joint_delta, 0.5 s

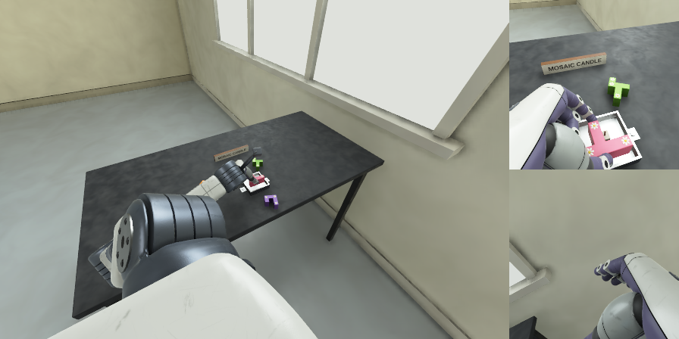R joints 42 21 -31 130 14 -86 104, 562 -51 338, 50 74 -44, 84 -54 4, 96, tips 15 -12 123, 21 106 124, 4 106 125, -13 107 122, -28 104 102. L joints -34 31 36 128 9 -71 97, 361 552 70, 59 -1 -81, -1 -100 0, 26, tips 15 -18 124, 15 -74 125, 6 -44 63, -10 -41 57, -21 -41 51. Torso joints 668. Camera 92 72 606, 37 64 -67, 86 -50 0

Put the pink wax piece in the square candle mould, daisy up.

L498486492495480522505485t501481496i502519496m500500500r500499500l500500500
